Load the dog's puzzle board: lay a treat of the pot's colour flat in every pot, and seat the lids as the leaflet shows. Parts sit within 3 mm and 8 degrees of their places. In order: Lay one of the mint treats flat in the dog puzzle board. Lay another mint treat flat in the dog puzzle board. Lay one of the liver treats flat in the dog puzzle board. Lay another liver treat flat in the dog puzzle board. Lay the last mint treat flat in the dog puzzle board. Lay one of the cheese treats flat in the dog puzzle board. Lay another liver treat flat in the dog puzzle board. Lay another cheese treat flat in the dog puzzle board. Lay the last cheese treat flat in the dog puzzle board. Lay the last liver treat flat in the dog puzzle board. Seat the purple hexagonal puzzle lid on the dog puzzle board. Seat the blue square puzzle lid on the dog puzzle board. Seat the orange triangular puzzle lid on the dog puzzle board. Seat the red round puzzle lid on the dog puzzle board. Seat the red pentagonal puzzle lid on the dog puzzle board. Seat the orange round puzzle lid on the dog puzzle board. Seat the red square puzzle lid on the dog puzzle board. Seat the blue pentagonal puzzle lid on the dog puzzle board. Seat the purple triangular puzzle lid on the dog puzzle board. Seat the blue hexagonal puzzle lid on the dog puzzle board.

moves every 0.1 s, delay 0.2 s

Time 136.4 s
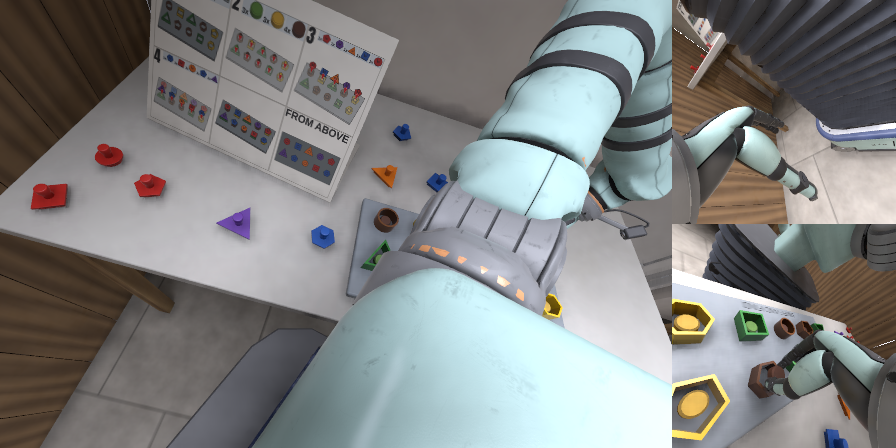C559 R608601306500600500409500459010t516524605i513554605m506538553e574511333 L458655158500600500503500400080t513510603i518411604m503410605e497558109 E445552

R499500500
R498501500
R498501500
R499501500
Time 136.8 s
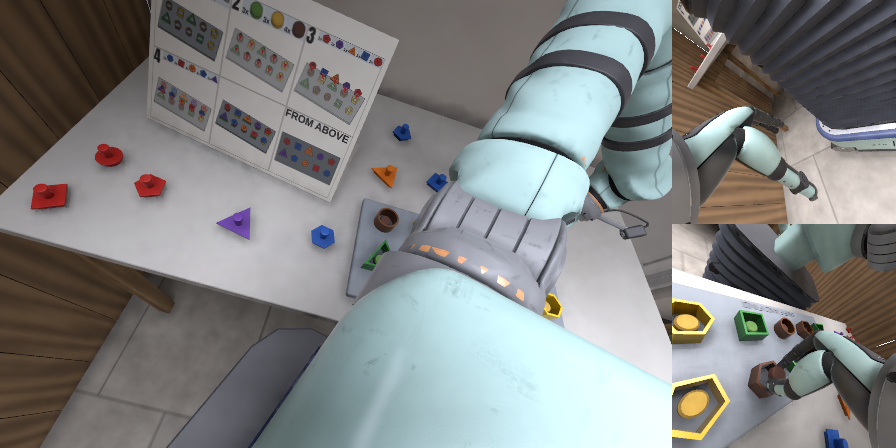C559 R608601307500600500409500459009t514524605i513554606m506538553e574511333 L458655158500600500503500400080t513510603i518411604m503410605e497558109 E445552

hold
hold
R500499499
hold
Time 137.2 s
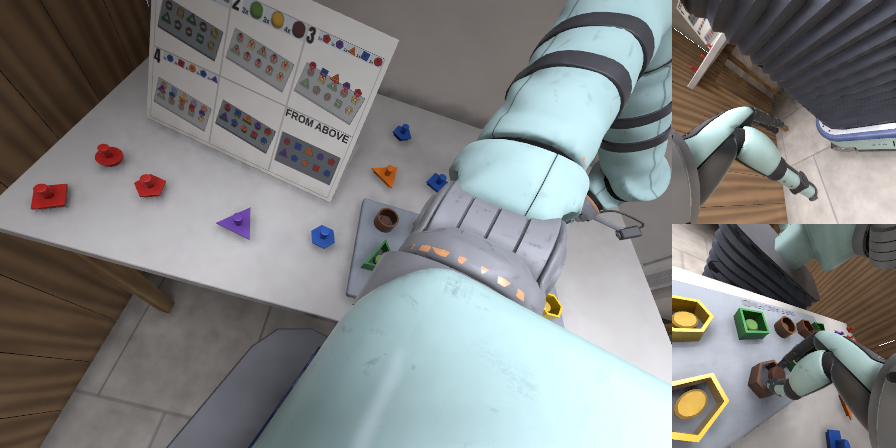C559 R608602307500600500409500459009t514524605i513554606m506538553e575512334 L458655158500600500503500400080t513510603i518411604m503410605e497558109 E445552

hold
R500500499t500508498i501491498
Rt500503499i500497499
R500500499t500499500i500501500
Rt500498500
Rt500498500i500502500
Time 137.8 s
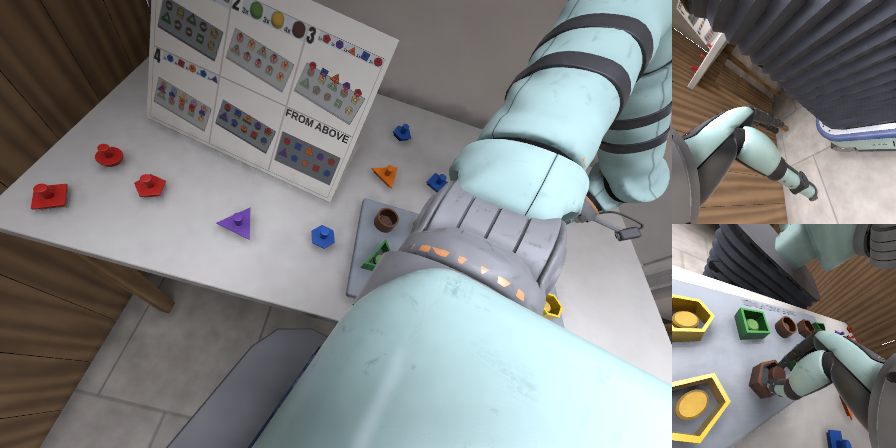C559 R608602306500600500409500459010t513523604i513554605m506538553e575512334 L458655158500600500503500400080t513510603i518411604m503410605e497558109 E445552

Rt500497500i500503500
R500498499500500501500t500493500i500508500m500500501
R500495499t500489500i500511500m500499505
R500486500t500492500m500500505
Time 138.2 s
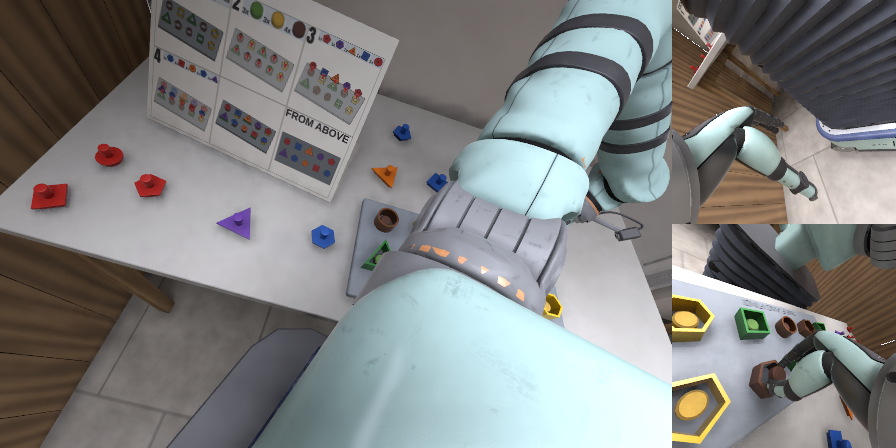C559 R608602306500600500409500459014t513521604i513557605m506538553e575512334 L458655158500600500503500400080t513510603i518411604m503410605e497558109 E445552

R499479500t500497500i500503500m499500505
R499484499t500501500i500499500m499500505
hold
hold
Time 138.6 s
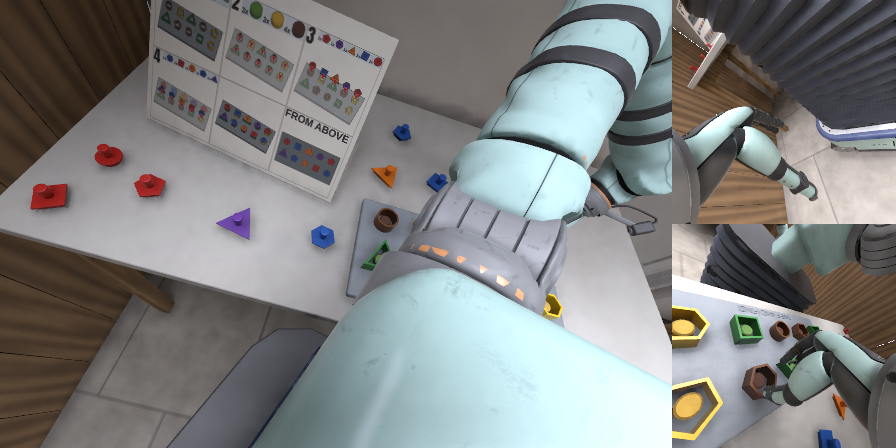C559 R608596307500600500409500459024t513514604i513564605m505537559e573509333 L458655158500600500503500400080t513510603i518411604m503410605e497558109 E445552

Rm500500501
R502500500
R512508503
R521517506
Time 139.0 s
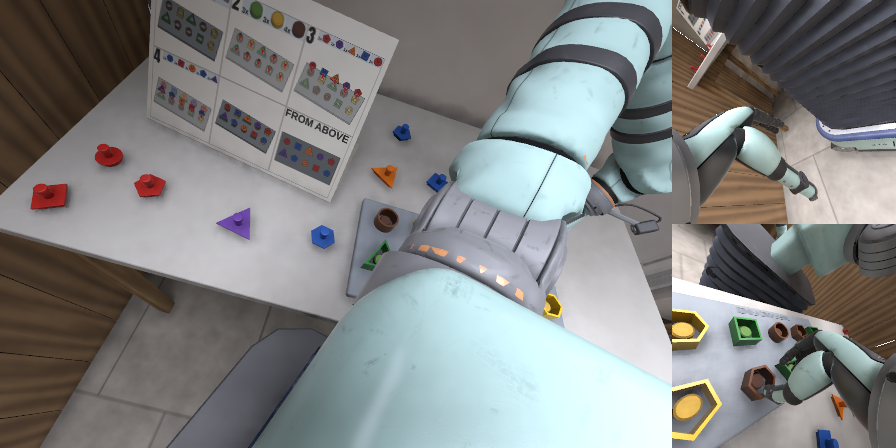C559 R608596306499600500409500459022t513515604i513563605m505537562e573509333 L458655158500600500503500400080t513510603i518411604m503410605e497558109 E445552

R516519504
R506516501
R501509500
R499504500
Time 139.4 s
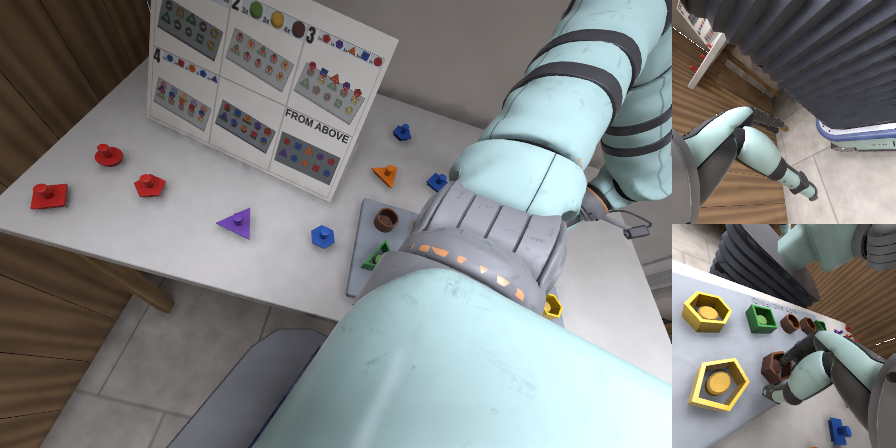C559 R614604308499600500409499459022t513515604i513563605m505537562e578518334 L458655158500600500503500400080t513510603i518411604m503410605e497558109 E445552

R498501501
R498501503t499500500
R498500503
R499497502
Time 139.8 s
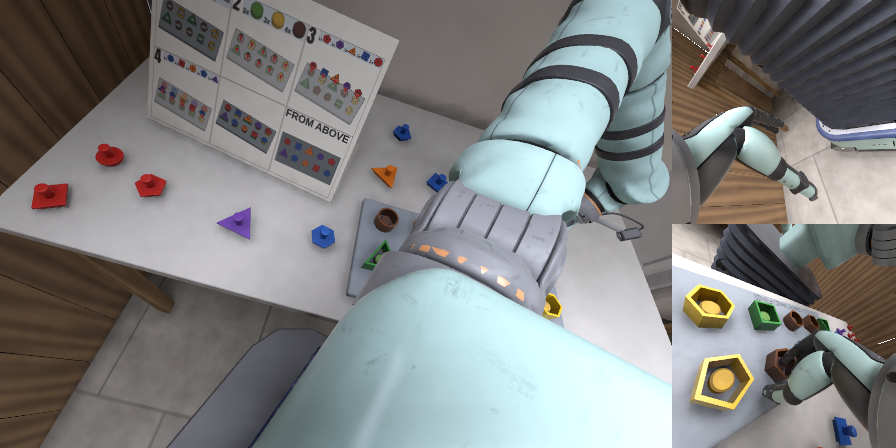C559 R614605309499600500409499459022t513515604i513563605m505537562e579518335 L458655158500600501503501400080t513510603i518411604m503410605e497558109 E445552

R499483500
R500469499
R500476499
R499491499500501500500
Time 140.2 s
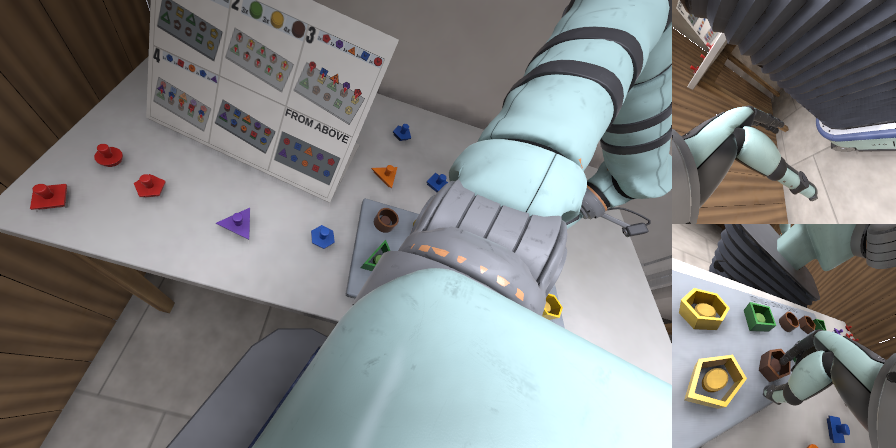C559 R613599309500600500409500459022t513515604i513563605m505537562e576514334 L458655158500600500503500400080t513510603i518411604m503410605e497558108 E445552

hold
hold
R494495511500504500500t500499500i500501500
R487491523500508500500
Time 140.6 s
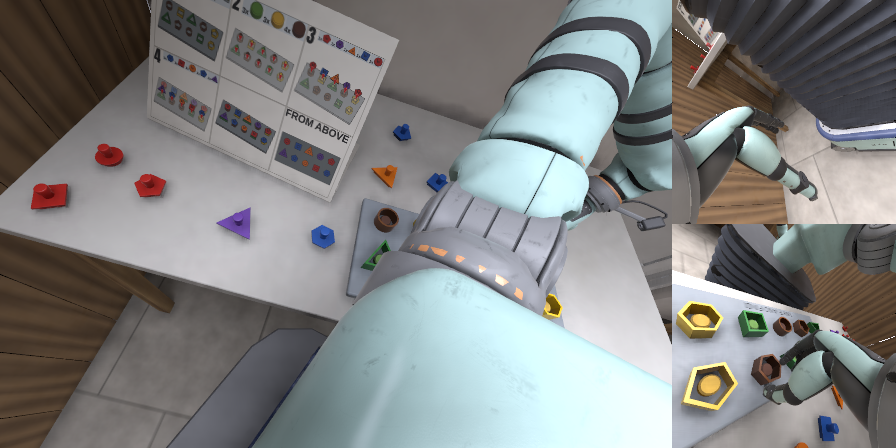C559 R613597309500600500408500460022t513515604i513563605m505537562e575513334 L458655158500600500503500400080t513510603i518411604m503410605e497558109 E445552

R480492534500509500500
R476496541500510500500
R473499544500510500500
R472501544501510501500e492488496
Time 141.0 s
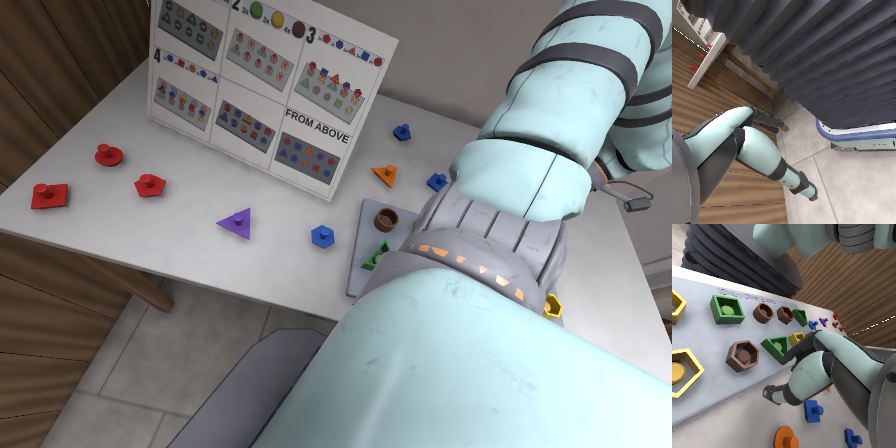C559 R606594323500600500404500472023t512515604i513564605m505537562e571507333 L458655158500600500503500400080t513510603i518411604m503410605e497558109 E445552

R471502543501511501500
R470503542501512500500
R469503542501512500500
R468503541501512500500
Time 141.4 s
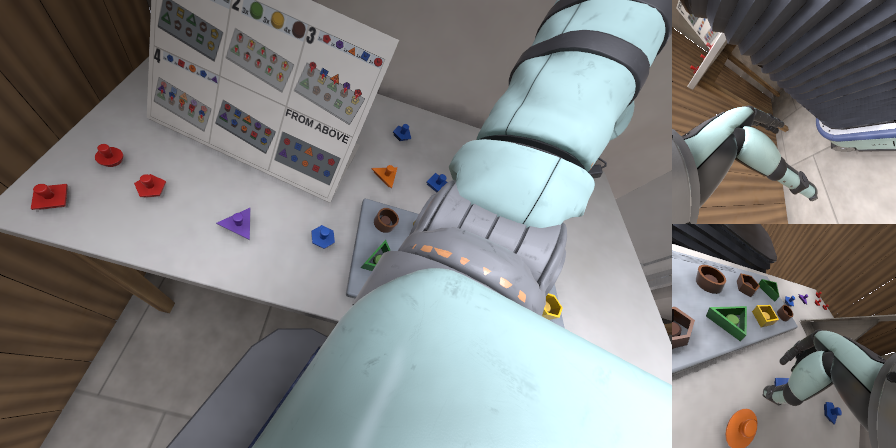C559 R593596343500600500401500488023t512515604i513564605m505537562e567503332 L458655158500600500503500400080t513510603i518411604m503410605e497558109 E445552

R467504540501512500500
R466504539501513501500
R466503539501513501500
R465503539501513500500
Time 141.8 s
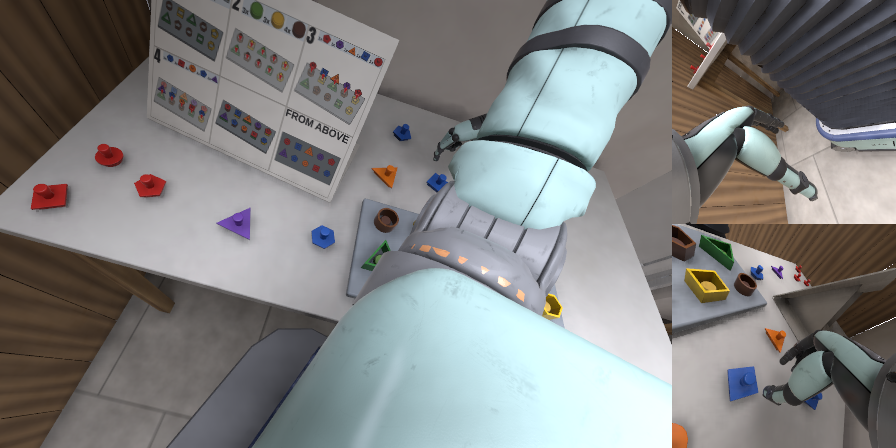C559 R579598361500600499400500507023t512515604i513564605m505537562e564502332 L458655158500600500503500400080t513510603i518411604m503410605e497558109 E445552

R464502538501513500500
R464501537501514500500
R463501536501514500500
R463501536501513500500
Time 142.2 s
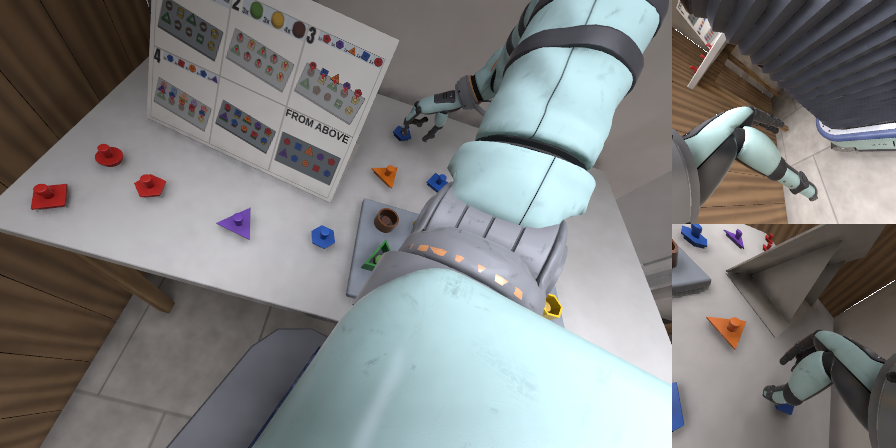C559 R563600378500600499403500526023t512515604i513564605m505537562e562502334 L458655158500600500503500400080t513510603i518411604m503410605e497558109 E445552

R463499536502513500500
R462498535502514500500
R462497534501514500500
R462496534501514501500
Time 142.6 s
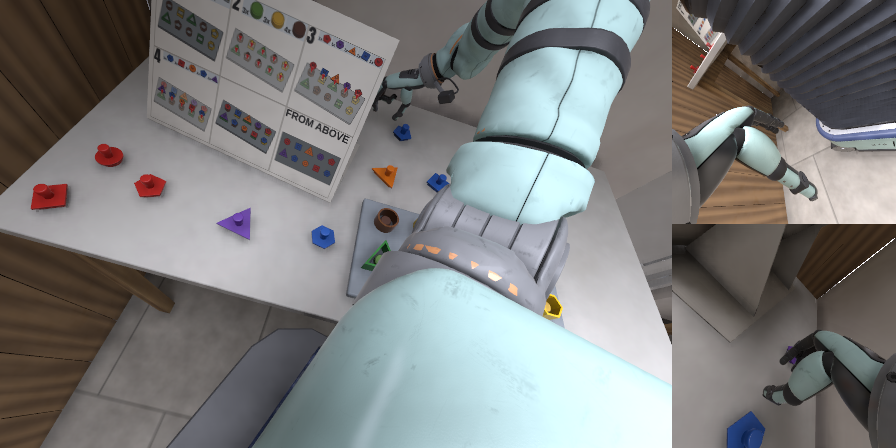C559 R547601394500600499411501545023t512515604i513564605m505537562e560505336 L458655158500600500503500400080t513510603i518411604m503410605e497558108 E445552

R467496530501514501500
R474497525502513500500e483507507
R485500516502508500500
R494503508
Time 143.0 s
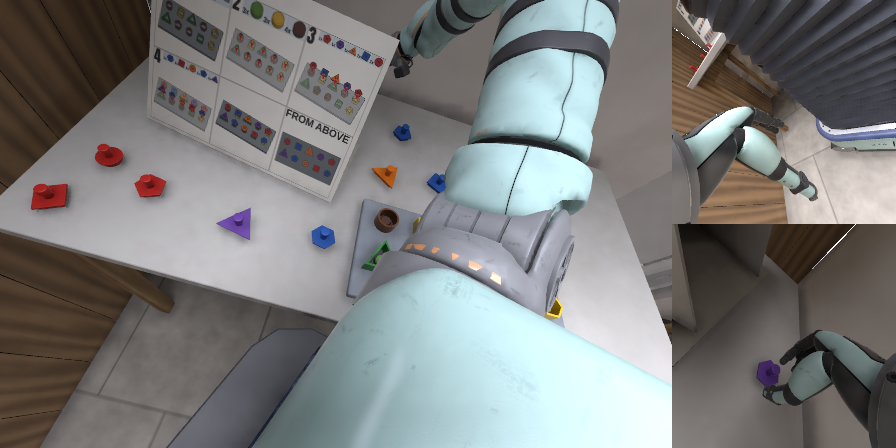C559 R533600407500600499421500562023t512515604i513564605m505537562e554509340 L458655158500600500503500400080t513510603i518411604m503410605e497558108 E445552

hold
R502500500
hold
hold
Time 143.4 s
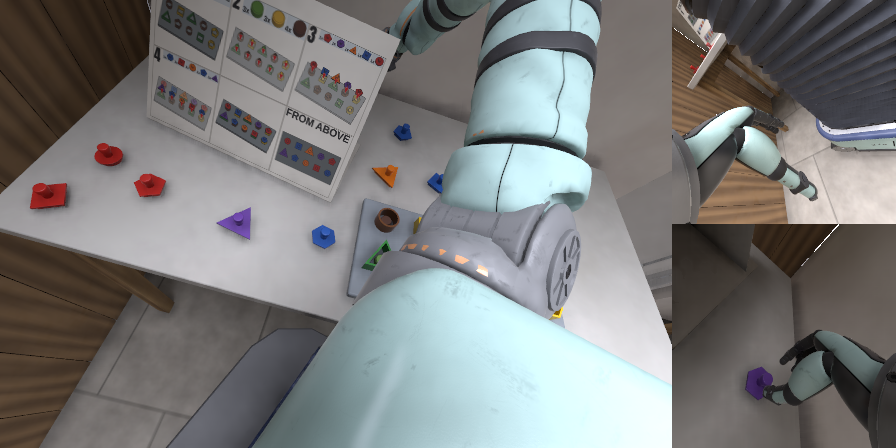C559 R531601409500600500423500564023t512515604i513564605m505537562e553510341 L458654158500600500503500400080t513510603i518411604m503410605e497557108 E445552

hold
R500508499t500506500i499495500
R500516500t500511500i500489500
R501514500t500512500i500488500
R501507500500501500500t500511500i501488500
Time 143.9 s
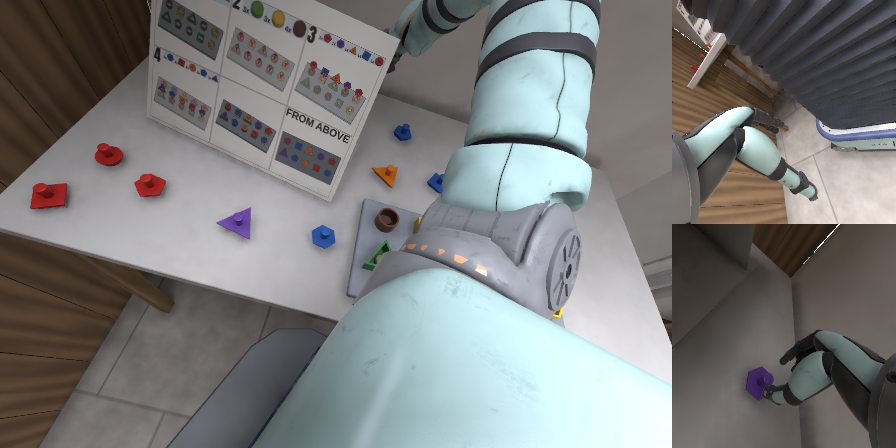C559 R531604409500600500423500564020t513517604i513562605m505537562e554514342 L458654158500600500503500400080t513510603i518411604m503410605e498558109 E445552

R501502499t500501499i500497499
Rt501505498i501493498m500500499
Rt501511496i502488495m500500497
R500499499t502514496i502487496
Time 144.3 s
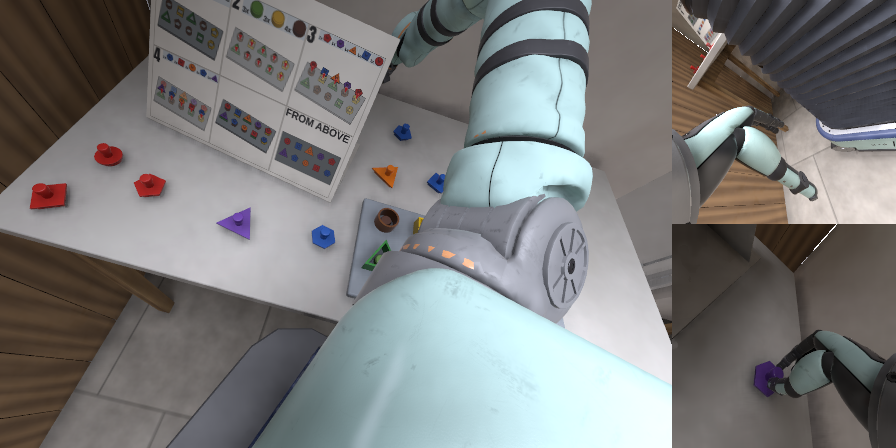C559 R531607410500600500423500564007t512525604i513552605m505537562e555515343 L458654158500600500503500400080t513510603i518411604m503410605e498558108 E445552

Ri502488496m500500497
Rm500500497
R500497499500499500500
R500486500500498500500m500500497
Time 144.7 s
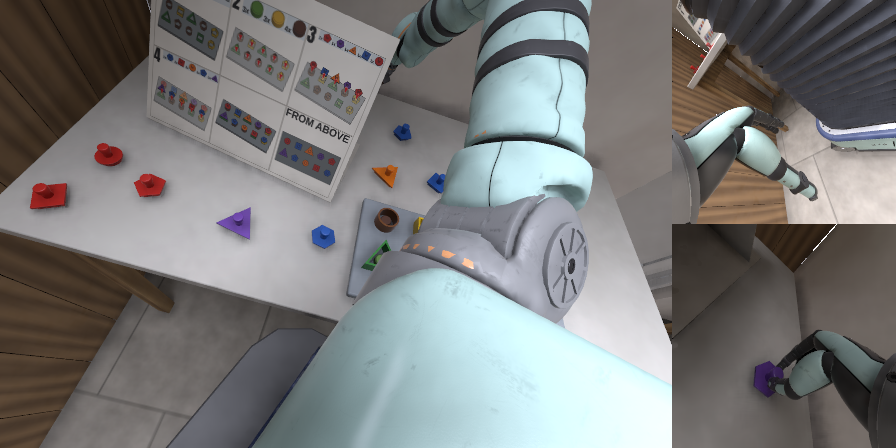C559 R531608410500600500423500564005t513526604i513551605m505537558e555515343 L458654158500600500503500400080t513510603i518411604m503410605e497558109 E445552

R503474499500496500500
R516469492500495500500
R532471485500494500500m500500498
R542477480500494500500
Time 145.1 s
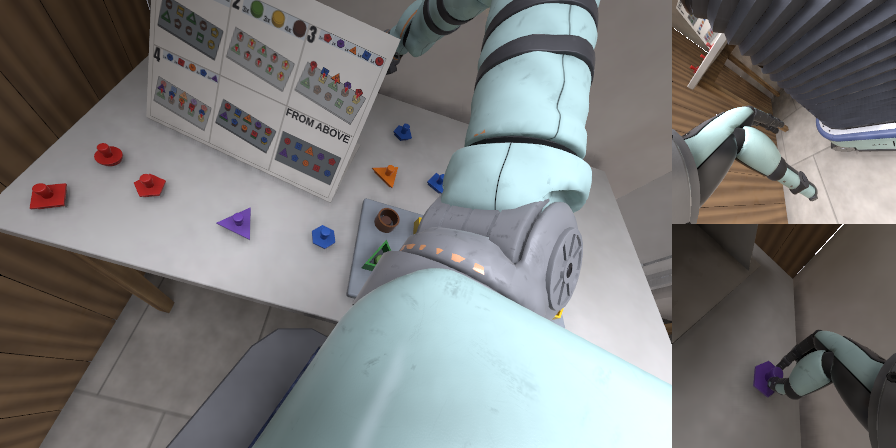C559 R534599408500600500420500560005t513527604i514551605m505537555e555510340 L458654158500600500503500400080t513510603i518411604m503410605e498557108 E445552

R545484477500494500500
R540492479500494500500m500501498
R530498484499494499500
R517500491
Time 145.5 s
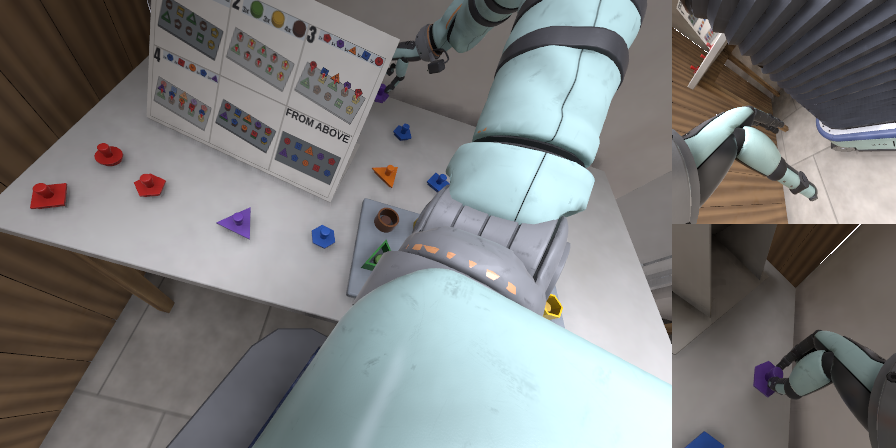C559 R552592400499600501415499553005t513527604i514551605m505537553e560503335 L458654158500600500503500400080t513510603i518411604m503410605e497558109 E445552

hold
R501499498500500500500
hold
hold
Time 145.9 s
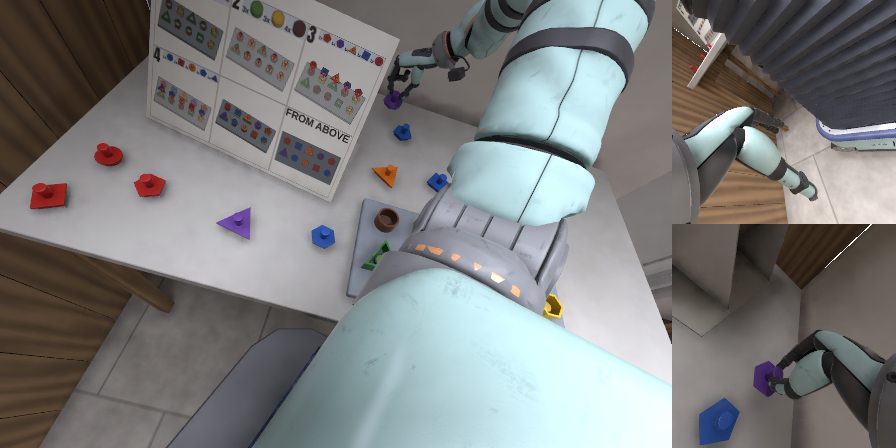C559 R556593398500600500413500550005t513527604i514551605m505538552e561504335 L458654158500600500503500400080t513510603i518411604m503410605e497558108 E445552

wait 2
R500496499 L500497499
R501491499e503494499 L500494500e498495497
R501486499e508489497 L500489500e497490495
R501481498e513484496 L500483499501500501500e497485493
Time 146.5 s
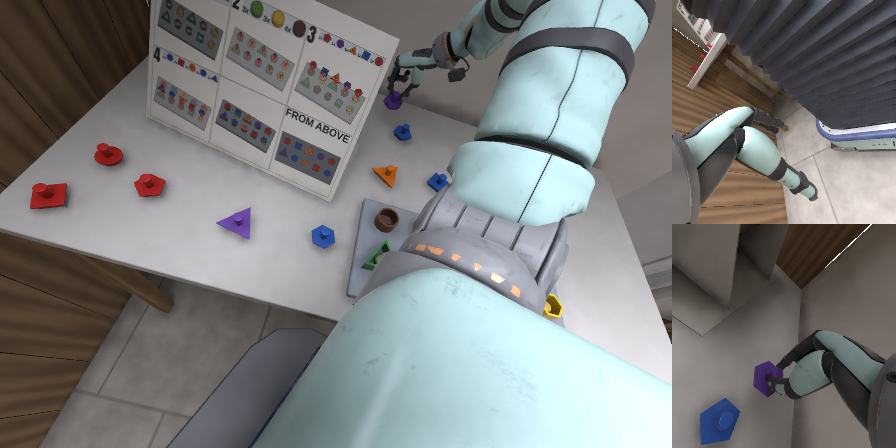C559 R556593398500600500413500550005t513527604i514551605m505538552e561503335 L458654158500600500503500400080t513510603i518411604m503410605e497557108 E445552

R501478498501500501500e515482495 L500479499e497482492
R501473499e514479494 L500475499e496478491
R500473499e511479495 L500475499e496478491
R500475499e511480496 L500476499e496479492
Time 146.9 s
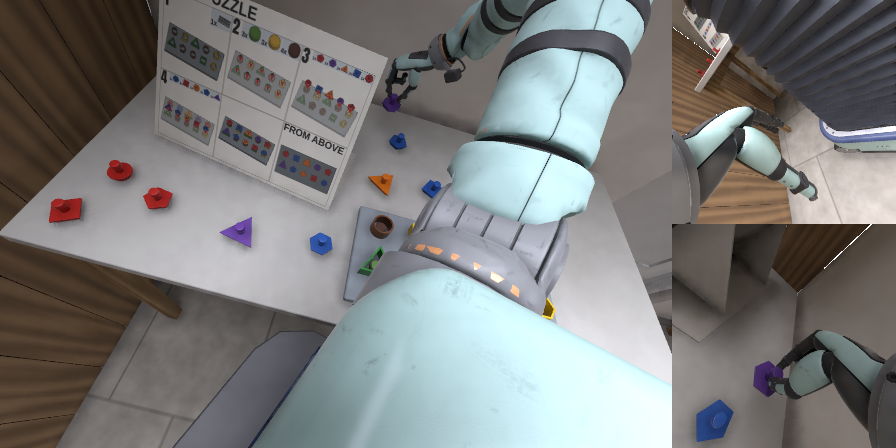C558 R551593401499600501413499550005t513527604i514551605m505538552e562504336 L454655161499600501504501400080t513510603i518411604m503410605e492558108 E445552

R499477499e512482496 L500478499e497481493
R500480499e511484497 L500481499e497484494
R500481499e511485498 L500482500e497485495
R500479499e511484497 L500480500e497483494
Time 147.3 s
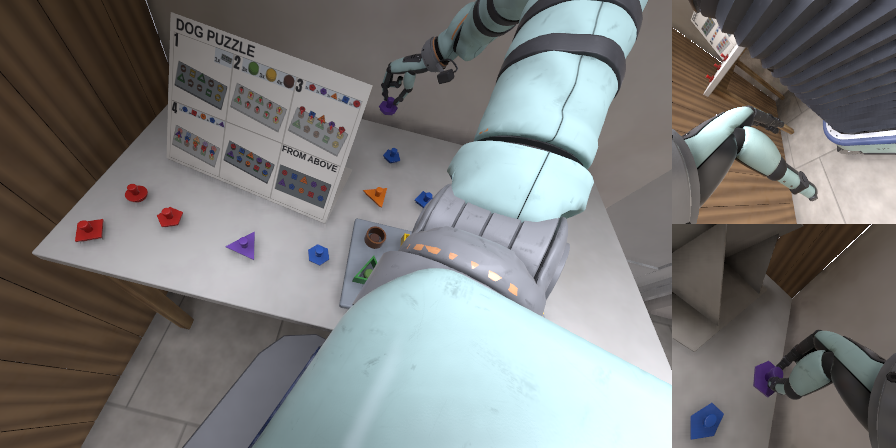C557 R546594405499600501413499549005t513527604i514551605m505538552e561506338 L449656165499600501504501400080t513510603i518411604m503410605e487560108 E445552

R500479499e510484497 L500480499e497482495
R499481499e509485498 L500481499e497483495
R499479499e509484498 L500480500e496482495
R500479499e510485498 L500480500e496482495
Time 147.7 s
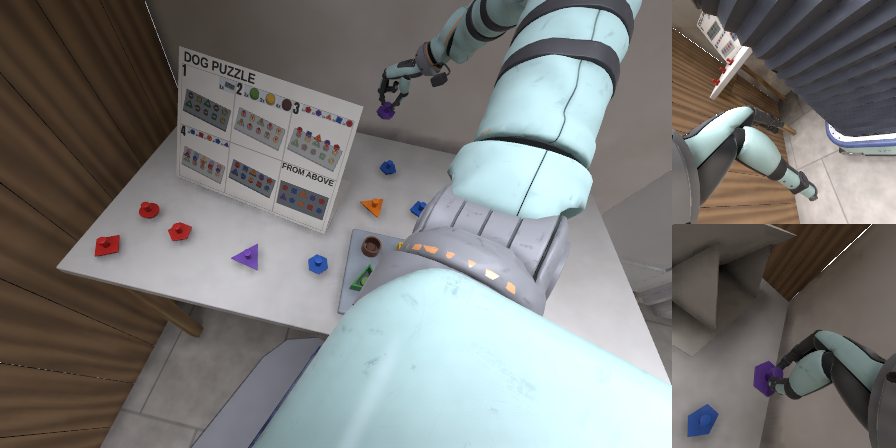C556 R541595408499600501413499549005t513527604i514551605m505538552e562509340 L445657167499600501504501400080t513510603i518411604m503410605e482562109 E445552

R499479500e509485498 L499480499e496481495
R499479500e508485498 L500480499e496481495
R500481499e508486498 L500481499e496482496
R500483499e508488499 L499483499e496484497
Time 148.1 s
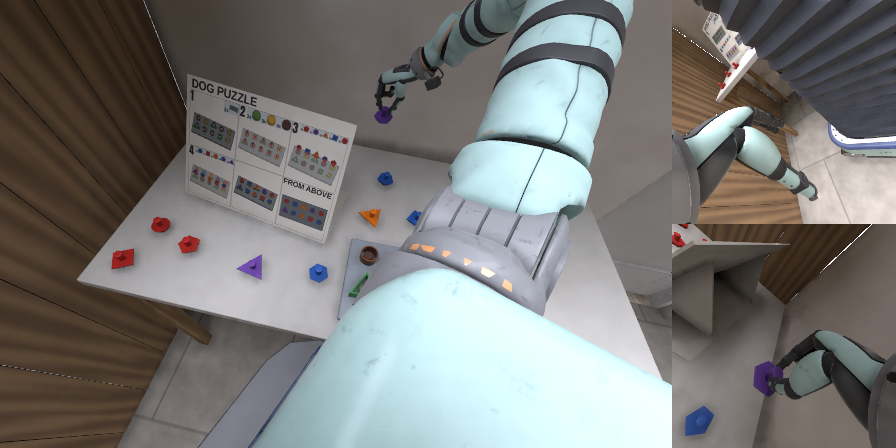C555 R537596411499600501413499549005t513527604i514551605m505538552e562512341 L442658170499600501504501400080t513510603i518411604m503410605e477563109 E445552

R499481500e507487499 L499482500e495482497
R499480500e507486499 L500480500e495481496
R499481500500500499500e508487499 L500481499e495481497
R499481500e508487499 L500481499499500499500e493480497
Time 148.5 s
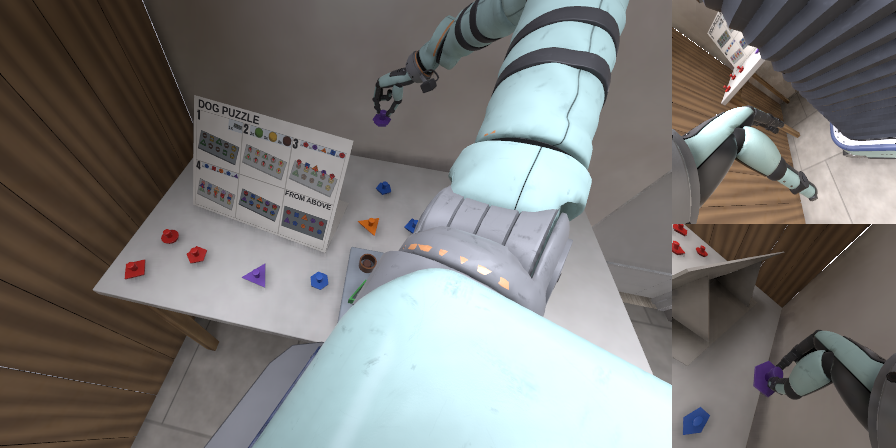C554 R534597413499600501413499549005t513527604i514551605m505538552e562514342 L439659172499600501504501400080t513510603i518411604m503410605e472563109 E445552

R499482499e509488499 L500482499e492481497
R499486499e510491499 L499486500e492484498
R499491500e508496500 L499492500e491489499
Le493494499
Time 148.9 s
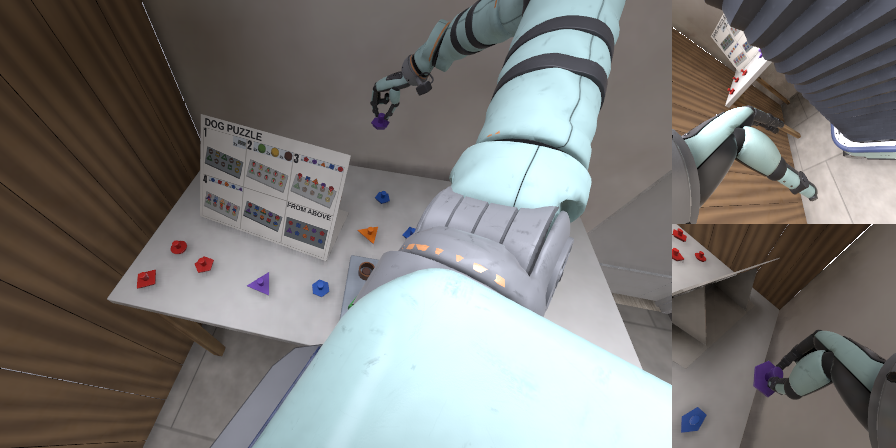C553 R532599414500600501413499549005t513527604i514551605m505538552e564518344 L437660173500600500504500400080t513510603i518411604m503410605e467564110 E445552

hold
hold
hold
hold
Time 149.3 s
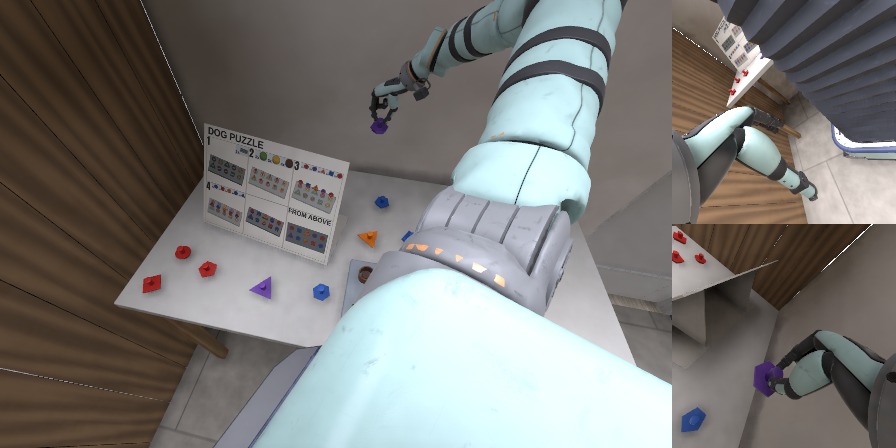C553 R531600415500600501413499549005t513527604i514551605m505538552e564520344 L437662174500600500504500400080t513510603i518411604m503410605e464565110 E445552

B501501499
B507505492
B516511480
B526518468
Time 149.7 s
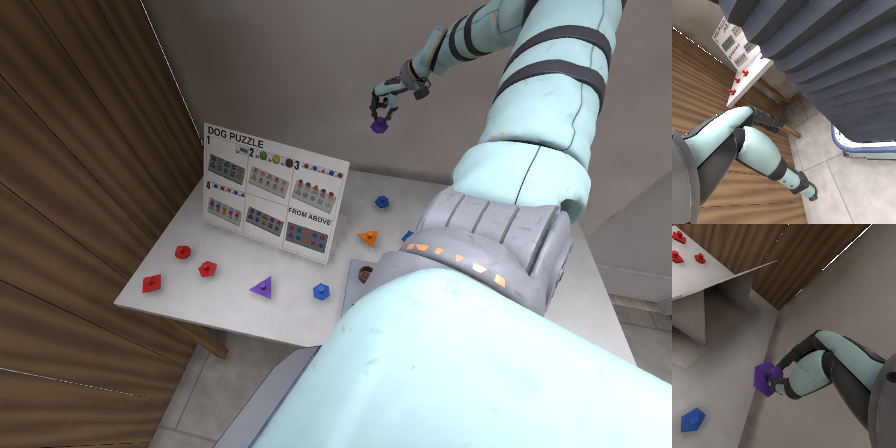C553 R531600415500600501413499549005t513527604i514551605m505538552e563520343 L436662174500600500504500400080t513510603i518411604m503410605e462565110 E445552

B535524457
B543529448
B549532442
R498500501499500500500 B552534438
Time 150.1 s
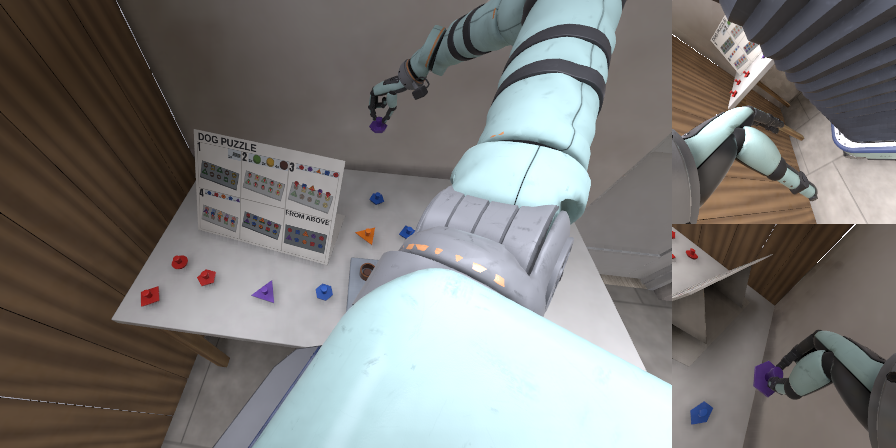C553 R530600415500600501413499549005t513527604i514551605m505538552e561520343 L435662174500600500504500400080t513510603i518411604m503410605e456565111 E445552

L501498501 B553534437
R501500502 B551533438
B547531443
B542528449
